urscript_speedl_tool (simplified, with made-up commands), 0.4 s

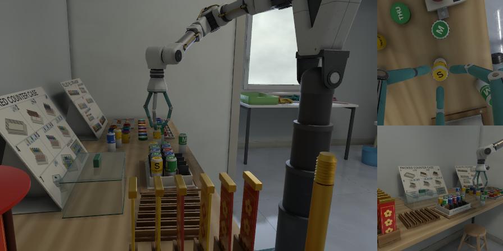R -128 253 1134, 0 100 0, 82 0 -57, 40, tips 0 -27 200, 23 13 200, -23 13 200. Base. Camera 349, 0 21 98, 100 -2 0

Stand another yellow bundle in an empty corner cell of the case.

speedl(in_tool([0.001, 0.002, 0.064, 0.00, 0.00, 0.00]), a=5)
rq_move(195)
set_thumb([0.000, 0.000, 0.000])
set_index([0.000, 0.000, 0.000])
set_middle([0.000, 0.000, 0.000])
set_base([0.000, 0.000, 0.000])
